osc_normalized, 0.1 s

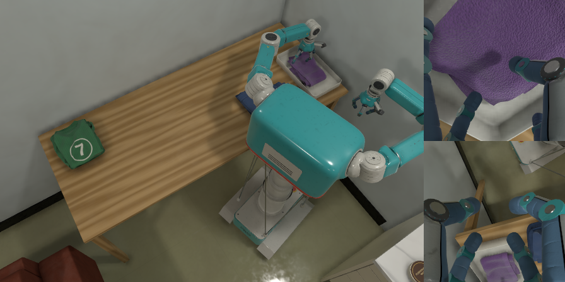R 342 -100 1054, 0 0 -100, -19 98 0, 42, tips 0 -28 124, 28 0 123, 0 28 123, -28 0 123. L 592 353 851, -1 -4 -100, -26 -97 4, 43, tips 0 28 123, 75 0 122, 0 -28 123, -75 0 123. Base. Camera -749 -200 2351, 34 33 -88, 69 -72 0

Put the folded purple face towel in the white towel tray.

[0.000, 0.000, 0.000, 0.000, 0.000, 0.000, 0.33, 0.000, 0.000, 0.000, 0.000, 0.000, 0.000, 0.000, 0.000, 0.000, 0.000, 0.000, 0.000, 0.007, 0.010, -0.028, -0.016, 0.003, 0.005, 0.33, 0.000, 0.000, 0.000, 0.000, 0.000, 0.000, 0.000, 0.000, 0.000, 0.000, 0.000, 0.000, 0.000, 0.000, 0.000]
